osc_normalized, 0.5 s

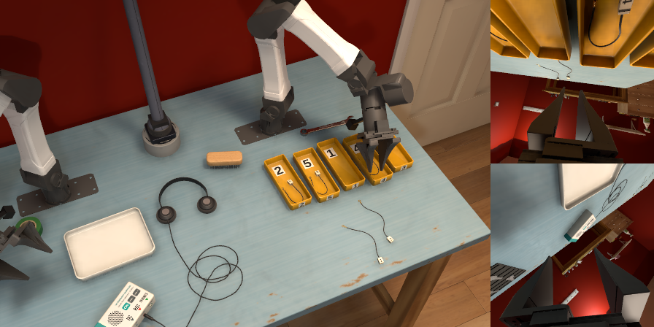R 316 -369 115, 61 55 -57, -23 81 53, 75. L 351 448 79, 74 -17 -65, 22 97 0, 26. Camera 1048 -201 1189, -58 25 -77, 39 92 0

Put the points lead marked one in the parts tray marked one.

[0.000, 0.000, 0.000, 0.000, 0.000, 0.000, -1.00, 0.610, -0.277, 0.024, -0.022, -0.074, 0.074, 0.31]
